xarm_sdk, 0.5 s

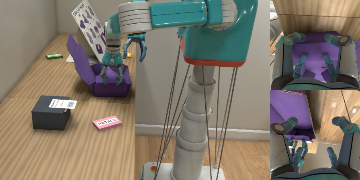R 328 -11 927, 8 50 -86, -77 58 27, 95, tips 0 -54 124, 54 0 123, 0 54 123, -54 0 123. L 409 162 884, 2 -5 -100, 65 76 -3, 57, tips 0 34 123, 34 0 123, 0 -36 123, -36 0 123. Base. Camera 282 1343 1433, 2 -89 -45, -100 -5 6
right.set_servo_cartesian([328.1, -11.5, 926.9, 162.9, 25.5, -134.3])
right.set_gripper_position(639)
right.move_thumb(0.0, -54.4, 123.6)
right.move_index(53.9, 0.0, 123.3)
right.move_middle(0.0, 53.8, 123.2)
right.move_ring(-53.8, 0.0, 123.2)
left.set_servo_cartesian([409.3, 162.0, 883.9, -178.4, 3.0, 139.7])
left.set_gripper_position(387)
left.move_thumb(0.0, 34.4, 123.3)
left.move_index(34.2, 0.0, 123.2)
left.move_middle(0.0, -36.3, 122.5)
left.move_ring(-36.1, 0.0, 123.3)
base.move(0.0, 0.0, 0.0)

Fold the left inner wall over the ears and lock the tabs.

right.set_servo_cartesian([332.9, -8.6, 926.7, 162.9, 25.4, -134.3])
right.set_gripper_position(641)
right.move_thumb(0.0, -54.5, 123.5)
right.move_index(54.3, 0.0, 123.3)
right.move_middle(0.0, 54.2, 123.2)
right.move_ring(-54.2, 0.0, 123.2)
left.set_servo_cartesian([404.9, 172.7, 860.8, -180.2, 0.0, 139.8])
left.set_gripper_position(426)
left.move_index(34.0, 0.0, 123.5)
left.move_middle(0.0, -41.3, 127.8)
left.move_ring(-43.4, 0.0, 126.1)
